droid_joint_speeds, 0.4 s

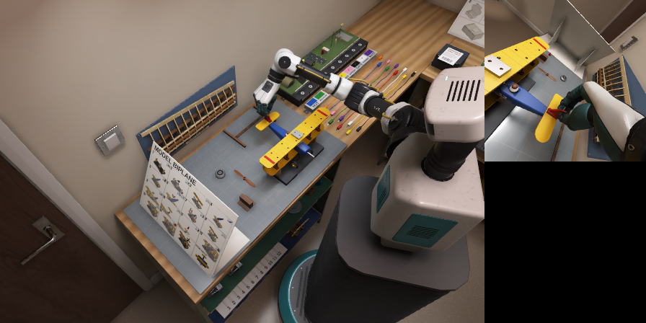R joints 23 53 85 86 -90 -59, 455 -445 1027, 2 3 -100, 49 87 4, 0, tips 15 39 124, 24 54 125, 6 54 126, -10 43 56, -22 42 51. Torso joints 449. Base. Camera 284 495 2071, 17 -54 -82, -97 -24 -4

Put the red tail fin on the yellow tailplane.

[0.00, 0.00, 0.00, 0.00, 0.00, 0.00, 0.90, -0.001, -0.030, 0.006, 0.003, 0.021, 0.003, 0.000, 0.022, 0.004, 0.000, 0.000, 0.000, 0.000, 0.000, 0.000, 0.000, 0.000, 0.000, 0.000]
